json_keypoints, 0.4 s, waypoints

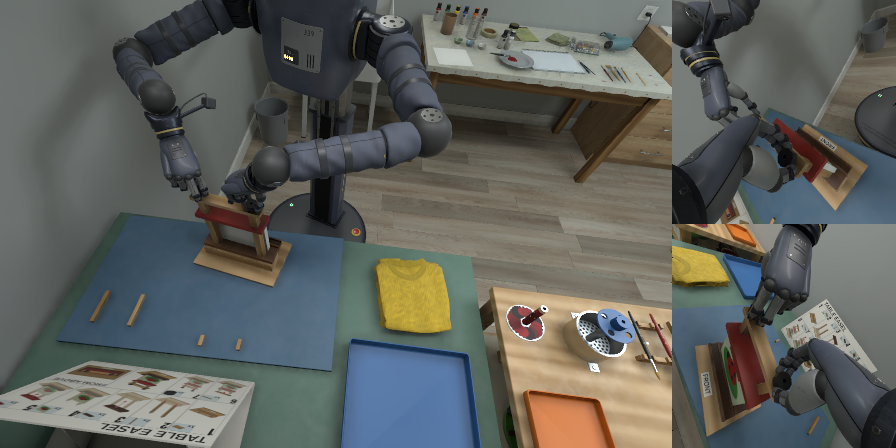R 539 -60 297, 0 0 -100, 61 79 -1, 20, tips 15 30 124, 24 64 125, 6 67 125, -10 42 56, -22 41 51. L 516 81 297, 0 0 -100, 20 98 0, 21, tips 15 -29 124, 24 -64 125, 7 -65 125, -10 -42 56, -22 -42 51. Base. Camera 920 458 922, -57 -22 -80, -43 90 6
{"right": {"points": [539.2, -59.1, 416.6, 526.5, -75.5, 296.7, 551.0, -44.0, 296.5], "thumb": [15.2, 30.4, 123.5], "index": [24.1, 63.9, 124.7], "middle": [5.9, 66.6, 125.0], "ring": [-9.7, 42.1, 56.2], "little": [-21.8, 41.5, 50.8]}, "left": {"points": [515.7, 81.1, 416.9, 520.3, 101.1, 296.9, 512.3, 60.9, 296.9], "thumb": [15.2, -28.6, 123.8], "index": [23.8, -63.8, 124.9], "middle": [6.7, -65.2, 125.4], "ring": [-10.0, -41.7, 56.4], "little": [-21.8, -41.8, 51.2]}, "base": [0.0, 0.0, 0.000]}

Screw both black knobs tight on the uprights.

{"right": {"points": [538.8, -57.8, 416.8, 526.2, -59.1, 296.9, 550.8, -57.2, 296.8], "thumb": [17.2, 50.4, 116.5], "index": [22.3, 54.7, 121.7], "middle": [5.7, 54.0, 119.9], "little": [-21.4, 41.3, 51.0]}, "left": {"points": [516.3, 82.8, 416.9, 527.5, 88.9, 297.0, 505.9, 75.9, 296.9], "thumb": [15.8, -49.6, 116.7], "index": [22.1, -53.4, 122.0], "middle": [5.4, -52.2, 120.4], "ring": [-10.0, -43.1, 55.6], "little": [-21.6, -41.6, 50.8]}}
